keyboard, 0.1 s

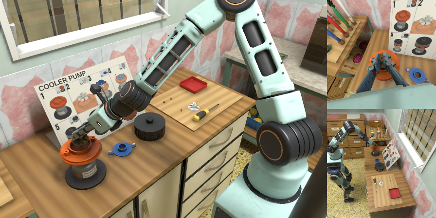R -260 582 666, -69 68 24, 33 -1 95, 13. Base. Camera 1637, 2 59 81, 100 -3 0

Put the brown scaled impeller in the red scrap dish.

> d10 w13 e1 l1 x13
